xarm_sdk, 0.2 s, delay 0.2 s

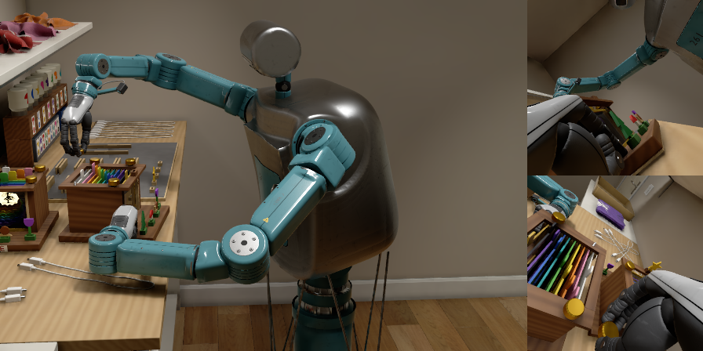R 604 -188 169, -1 0 -100, 66 75 0, 16, tips 15 30 124, 24 60 126, 6 61 125. L 511 66 28, -24 -73 -64, 20 60 -77, 0, tips 21 -44 81, 17 -51 125, 6 -44 75. Base. Camera 705 1598 638, -30 -91 -30, -95 31 1
right.set_servo_cartesian([603.8, -188.3, 168.5, -179.8, -0.2, 138.8])
right.set_gripper_position(140)
right.move_thumb(15.4, 29.7, 124.2)
right.move_index(23.6, 59.6, 125.9)
right.move_middle(6.3, 61.5, 125.4)
left.set_servo_cartesian([511.4, 65.9, 28.2, -129.5, -0.1, 161.9])
left.set_gripper_position(0)
left.move_thumb(20.9, -44.3, 80.6)
left.move_index(16.7, -50.7, 125.3)
left.move_middle(6.1, -43.5, 74.6)
base.move(0.0, 0.0, 0.0)

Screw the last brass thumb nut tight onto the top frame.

right.set_servo_cartesian([614.5, -88.0, 183.0, -180.0, -0.1, 154.0])
right.set_gripper_position(12)
right.move_thumb(17.3, 44.8, 120.1)
right.move_index(22.2, 51.2, 123.2)
right.move_middle(5.8, 54.3, 122.4)
left.set_servo_cartesian([511.3, 66.1, 25.8, -129.7, -0.1, 161.9])
left.move_thumb(21.4, -44.1, 80.6)
left.move_index(16.7, -50.9, 124.3)
left.move_middle(6.1, -43.6, 74.6)
base.move(0.0, 0.1, 0.0)
